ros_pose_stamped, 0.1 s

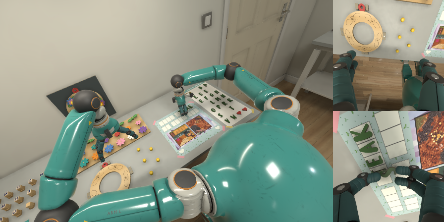R 538 -76 22, -2 -1 -100, -95 32 1, 26, tips 0 -23 130, 12 21 130, -12 19 130. L 385 339 235, 0 -1 -100, 0 -100 1, 126, tips 0 75 145, 12 -74 147, -12 -74 147. Base. Camera -43 298 717, 66 -30 -69, -55 -82 -17
right_pose: {position: {x: 0.5380, y: -0.0758, z: 0.0219}, orientation: {x: 0.582, y: -0.813, z: -0.002, w: 0.008}}
right_gripper: {position: 0.0258}
right_thumb: {thumb_x: 0.0000, thumb_y: -0.0230, thumb_z: 0.1296}
right_index: {index_x: 0.0115, index_y: 0.0208, index_z: 0.1303}
right_middle: {middle_x: -0.0115, middle_y: 0.0189, middle_z: 0.1297}
left_pose: {position: {x: 0.3851, y: 0.3386, z: 0.2350}, orientation: {x: 1.000, y: 0.000, z: -0.001, w: 0.003}}
left_gripper: {position: 0.1261}
left_thumb: {thumb_x: 0.0000, thumb_y: 0.0751, thumb_z: 0.1454}
left_index: {index_x: 0.0115, index_y: -0.0740, index_z: 0.1466}
left_middle: {middle_x: -0.0115, middle_y: -0.0740, middle_z: 0.1466}
base: {forward: 0.0000, left: 0.0000, turn_left: 0.000}

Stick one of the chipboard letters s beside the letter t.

right_pose: {position: {x: 0.5578, y: -0.0516, z: 0.0157}, orientation: {x: 0.582, y: -0.813, z: 0.000, w: 0.005}}
right_gripper: {position: 0.0227}
right_thumb: {thumb_x: 0.0000, thumb_y: -0.0220, thumb_z: 0.1285}
right_index: {index_x: 0.0115, index_y: 0.0186, index_z: 0.1295}
right_middle: {middle_x: -0.0115, middle_y: 0.0188, middle_z: 0.1297}
left_pose: {position: {x: 0.3850, y: 0.3386, z: 0.2351}, orientation: {x: 1.000, y: 0.000, z: -0.001, w: 0.004}}
base: {forward: 0.0000, left: -0.0002, turn_left: 0.000}
